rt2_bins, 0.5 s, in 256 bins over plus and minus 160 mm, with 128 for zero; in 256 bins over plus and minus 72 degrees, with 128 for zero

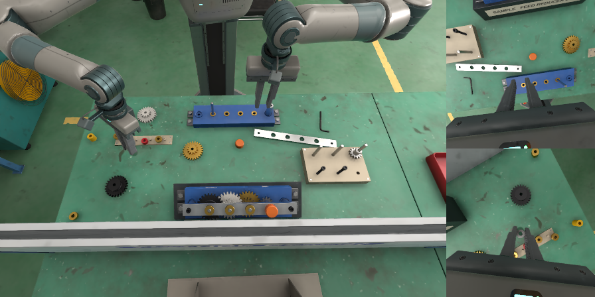R 563 -384 95, 15 -15 -98, -74 -67 -1, 20. L 530 68 185, 0 -1 -100, -17 -99 1, 25. Base. Camera 933 -125 736, -44 7 -90, 18 98 -1

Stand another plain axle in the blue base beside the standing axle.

0 84 205 131 129 129 113 255 177 204 115 128 128 128 206 128 128 128
